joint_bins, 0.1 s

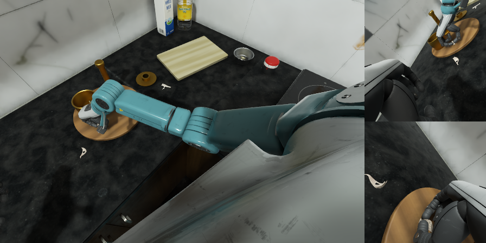R joints 40 -2 -34 64 -158 57 172, 565 1 14, 2 1 -100, 79 61 3, 0, tips 18 35 106, 19 52 107, 6 43 69. L joints 45 80 -71 133 25 -37 53, 395 257 121, 16 -7 -98, -88 43 -18, 18, tips 17 -24 106, 17 -70 108, 6 -44 74. Torso joints 361. Base. Head -37 57. Camera 106 -42 583, 43 -32 -84, -60 -80 0

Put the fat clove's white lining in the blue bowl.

128 128 128 132 128 132 129 1 128 129 128 128 128 128 128 128 128 128 128 128 128 128 128 128 47 128 128 128 128 128 128 128 128 128 128 128 128 128 128 128
